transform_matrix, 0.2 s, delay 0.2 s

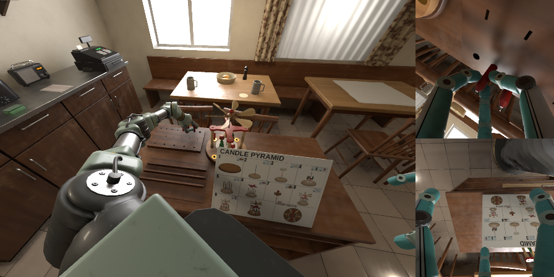R 402 -205 391, 0 0 -100, 0 100 0, 142, tips 0 -82 147, 71 41 147, -71 41 147. L 595 605 63, 55 -8 -83, -82 12 -55, 16, tips 0 16 147, 14 -8 147, -14 -8 146. Base. Head 40 44. Camera 89 55 669, 55 46 -69, 64 -77 0
right matrix: -1.000 0.000 -0.002 0.402 0.000 1.000 -0.001 -0.205 0.002 -0.001 -1.000 0.391; gripper: 0.142; thumb: 0.000 -0.082 0.147; index: 0.071 0.041 0.147; middle: -0.071 0.041 0.147
left matrix: -0.147 -0.823 0.548 0.595 -0.989 0.123 -0.081 0.605 -0.001 -0.554 -0.832 0.063; gripper: 0.016; thumb: 0.000 0.016 0.147; index: 0.014 -0.008 0.147; middle: -0.014 -0.008 0.146
base: 0.000 0.000 0.000
head: 0.696 0.762

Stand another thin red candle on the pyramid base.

right matrix: -1.000 0.000 -0.003 0.402 0.000 1.000 0.001 -0.205 0.003 0.001 -1.000 0.391
left matrix: -0.147 -0.823 0.549 0.595 -0.989 0.124 -0.079 0.605 -0.003 -0.554 -0.832 0.063; gripper: 0.000; thumb: 0.000 0.010 0.144; index: 0.007 -0.004 0.144; middle: -0.007 -0.004 0.143
